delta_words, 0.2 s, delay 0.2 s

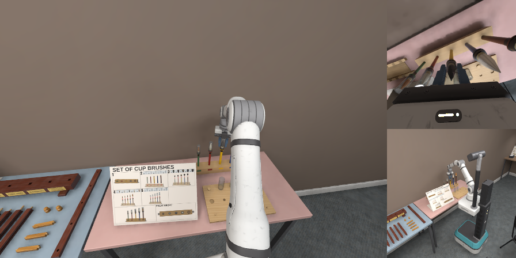R 181 595 706, 0 100 -2, 98 0 -18, 28. Base. Camera 819, 0 56 83, 100 0 0

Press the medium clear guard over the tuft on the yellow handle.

R down 14 near 1 close 28 B500500500
